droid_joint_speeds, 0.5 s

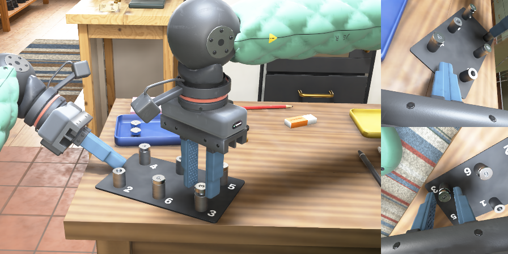R joints 89 48 -87 122 -89 92 160, 638 -153 866, -1 -1 -100, 100 6 -1, 29. L joints 69 10 -63 65 117 -102 -65, 803 -128 838, -66 -48 -58, -71 64 28, 0. Torso joints 510. Camera 234 258 1227, 65 -62 -43, -69 -73 1

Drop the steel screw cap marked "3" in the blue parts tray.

[0.00, 0.00, 0.00, 0.00, 0.00, 0.00, -0.03, 1.00, 0.00, 0.00, 0.00, 0.00, 0.00, 0.00, 0.00, 1.00, 0.000]
